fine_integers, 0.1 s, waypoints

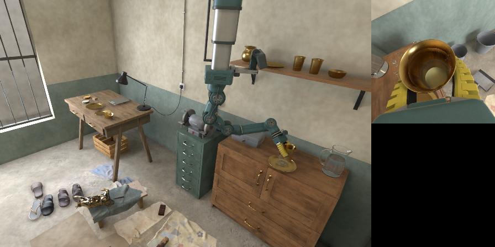R 498 -167 999, 49 -64 -59, -79 -61 -1, 57. Base. Camera -129 -1344 1781, -5 89 -46, 100 7 4
49812,-16671,99932,22394,-11115,11332,5716,0,0,0

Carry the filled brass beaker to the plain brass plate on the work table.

49817,-16609,100029,22358,-11116,11344,4771,-8790,7122,-2575
